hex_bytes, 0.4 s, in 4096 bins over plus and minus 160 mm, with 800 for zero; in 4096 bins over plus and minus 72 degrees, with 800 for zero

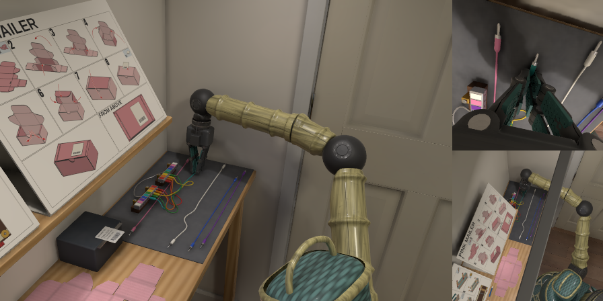R -57 742 1228, -5 99 -11, 94 1 -35, 6. Base. Camera 763, 3 48 88, 100 -6 0

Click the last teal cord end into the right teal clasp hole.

6D88776D68787D05B3FFF800800800
